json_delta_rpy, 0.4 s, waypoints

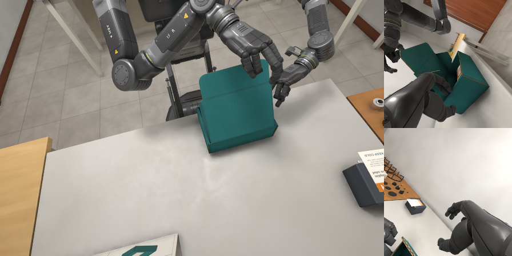R 450 137 1086, 46 22 -86, 78 37 50, 55, tips 15 12 124, 24 82 125, 6 82 125, -10 40 66, -21 39 60. L 414 227 884, 52 -35 -78, -2 91 -42, 30, tips 15 -24 125, 24 -70 126, 6 -69 125, -10 -40 66, -22 -39 59. Base. Camera 763 -57 1467, -49 -1 -87, 19 97 -12

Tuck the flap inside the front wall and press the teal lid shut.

{"right": {"position": {"x": -65.6, "y": -5.2, "z": -48.3}, "rotation": {"roll": -0.1, "pitch": 0.0, "yaw": -0.9}, "thumb": {"thumb_x": 0.0, "thumb_y": -0.1, "thumb_z": 0.0}, "index": {"index_x": 0.0, "index_y": -0.4, "index_z": 0.0}, "middle": {"middle_x": -0.2, "middle_y": -0.3, "middle_z": 0.1}, "ring": {"ring_x": 0.0, "ring_y": 0.1, "ring_z": 0.2}, "little": {"little_x": 0.3, "little_y": 0.1, "little_z": -0.2}}, "left": {"position": {"x": -0.1, "y": 3.7, "z": -10.6}, "rotation": {"roll": 1.6, "pitch": 0.4, "yaw": 0.1}, "grip": 0.15, "thumb": {"thumb_x": 0.0, "thumb_y": -0.1, "thumb_z": 0.0}, "index": {"index_x": -1.9, "index_y": 17.4, "index_z": -4.9}, "middle": {"middle_x": -0.5, "middle_y": -0.6, "middle_z": -0.1}, "ring": {"ring_x": -0.1, "ring_y": -0.3, "ring_z": -0.1}, "little": {"little_x": 0.3, "little_y": -0.2, "little_z": -0.2}}}
